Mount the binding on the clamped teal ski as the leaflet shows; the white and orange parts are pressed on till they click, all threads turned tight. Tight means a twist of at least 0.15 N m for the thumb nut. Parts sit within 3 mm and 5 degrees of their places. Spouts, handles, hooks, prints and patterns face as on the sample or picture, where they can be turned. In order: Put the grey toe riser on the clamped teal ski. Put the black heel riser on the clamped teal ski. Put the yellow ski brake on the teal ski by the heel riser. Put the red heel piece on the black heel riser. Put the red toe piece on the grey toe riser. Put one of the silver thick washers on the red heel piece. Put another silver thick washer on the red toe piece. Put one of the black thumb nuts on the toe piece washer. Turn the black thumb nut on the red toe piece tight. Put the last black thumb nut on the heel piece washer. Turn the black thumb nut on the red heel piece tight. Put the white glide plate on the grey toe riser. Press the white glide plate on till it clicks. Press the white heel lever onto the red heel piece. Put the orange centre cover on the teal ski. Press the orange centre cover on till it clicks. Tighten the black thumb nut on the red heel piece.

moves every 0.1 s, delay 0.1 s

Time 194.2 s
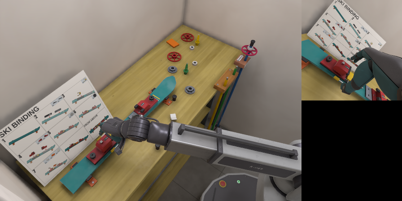C552 R461718369486599507418485556079t515500622i524594622m506595623r491532578l482532570e514677349

R531507515505483502500
R531509515506482501500
R530510515506482499500
R530510515505483497500
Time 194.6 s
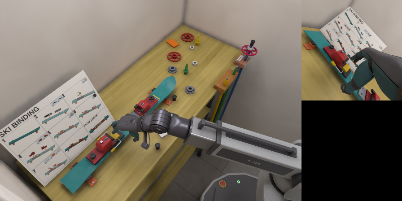C552 R476722376482598512406479527079t515500622i524594622m506595623r491532578l482532570e536683360

R530511515505483496500
R529513515504482496500
R529513515504482495500
R530514515504483494500
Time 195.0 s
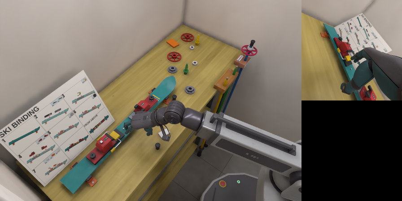C552 R487726381483598513402483504079t515500622i524594622m506595623r491532578l482532570e545686367

R530515515503482494500
R529515515502482494500
R529516515502482494500
R530517515501482494500
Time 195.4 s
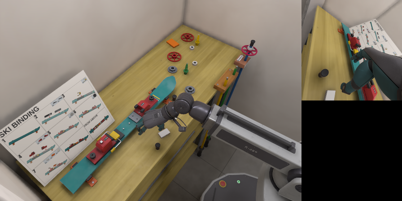C552 R503734388488598514404492473079t515500622i524594622m506595623r491532578l482532570e556689380

R529518515501483494500
R525518514500484495500
R521517512499487495500
R515513508500491496500
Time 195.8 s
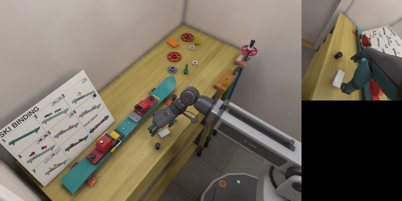C552 R513741393491599512412498453079t515500622i524594622m506595623r491532578l482532570e560693387

R509508505500494498500
R504504503
hold
hold
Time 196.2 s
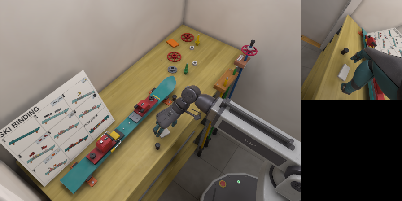C552 R517744395493599512415500447079t515500622i524594622m506595623r491532578l482532570e562695392

hold
hold
R499501500
hold
hold
R499500501
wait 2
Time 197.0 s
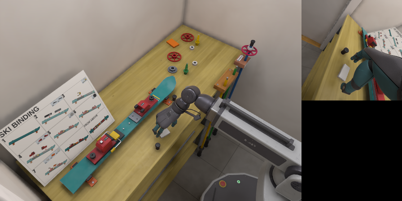C552 R517744395493599512415500447079t515500622i524594622m506595623r491532578l482532570e562695392

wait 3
R499503500t500504500i500497501m500497500
R499507500t500505500i500495501m500495500
R500511500i500495501
R500513500t500503500i500495501m500495500
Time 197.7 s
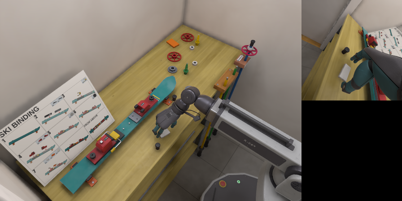C552 R517747394493599512415500447071t515504622i524590623m506590623r491532578l482532570e562698391

R500513500500499500500t500503500i500496501m500495500
R499511500i500497500m500495500
R499506501t500503500m500495500
R499503501t500503500i500498500m500495500
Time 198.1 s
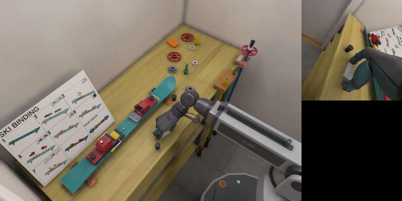C552 R517751394493599511416500446063t515507622i524586623m506585623r491532578l482532570e562701391

Rt500503500i500496500m500495500
Rt500503500i500496500m500495500
Rt500504500i500497500m500495500
Rt500504500i500497500m500495500
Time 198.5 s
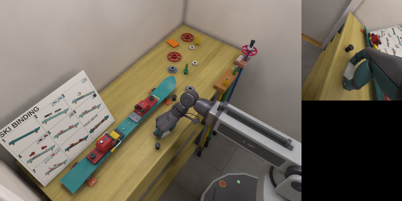C552 R517751394493599512416500446054t515511622i524582623m506578623r491532578l482532570e562701391

Rt500504500i500497500m500494500
Rt500500499i500497500m500499500
Ri500497500
Ri500496500
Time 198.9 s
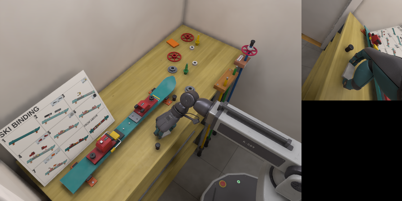C552 R517751394493599512416500446051t515511622i524579623m506577623r491532578l482532570e562701391

Ri500495500
Rt500499501i500494500
Rt500503500i500498500m500497499l501500500
Rt500510499i500496499m500494498r500499496l501499498
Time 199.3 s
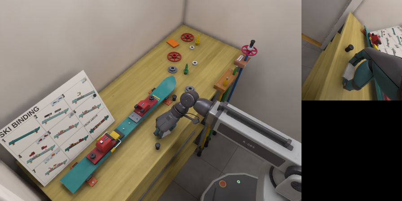C552 R517751394493599511416500446051t515510622i524575623m506577623r491532578l482532570e562701392

Rt501515498i499494499m500492498l502499496
Rr500499496
Rt501514497i499491499m500491498r500499496l502500496
R500499500r500499496l501499496
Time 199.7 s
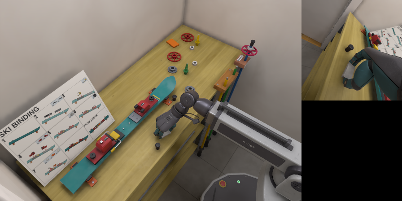C552 R517751394493599512416500446048t515513622i524576623m506576623r491531575l483531566e562701392

R500496501r500499496l501499496
R498492502500502500500t500513498r500499496l501499496
R495487503500505500500r500499496l501500496
R490481504500508500500r500499496
